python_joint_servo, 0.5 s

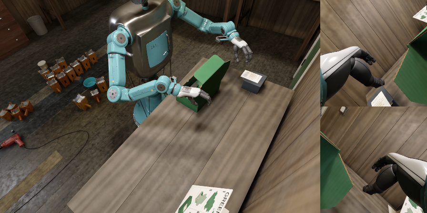R joints 41 41 -27 108 36 -46 23, 617 -206 1033, 51 26 -82, 79 24 57, 63, tips 15 8 124, 21 86 125, 4 86 125. L joints 42 39 -25 105 41 -47 16, 625 204 1035, 50 -28 -82, -78 27 -56, 63, tips 15 -8 124, 21 -86 126, 4 -87 126. Torso joints 309. Base. Camera 910 -765 1804, -46 42 -79, 75 66 -9
right.servo_j([0.724, 0.724, -0.478, 1.891, 0.634, -0.804, 0.402])
right.gripper.move(0.063)
right.move_thumb(0.015, 0.008, 0.124)
right.move_index(0.021, 0.086, 0.125)
right.move_middle(0.004, 0.086, 0.125)
left.servo_j([0.733, 0.677, -0.435, 1.838, 0.716, -0.817, 0.279])
left.gripper.move(0.063)
left.move_thumb(0.015, -0.008, 0.124)
left.move_index(0.021, -0.086, 0.126)
left.move_middle(0.004, -0.087, 0.126)
torso.move(0.309)
base.move(0.000, 0.000, 0.000)

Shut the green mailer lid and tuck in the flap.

right.servo_j([0.581, 0.707, -0.449, 2.055, 0.486, -0.849, 0.497])
left.servo_j([0.585, 0.665, -0.407, 2.010, 0.571, -0.847, 0.380])
left.gripper.move(0.062)
left.move_middle(0.004, -0.086, 0.126)
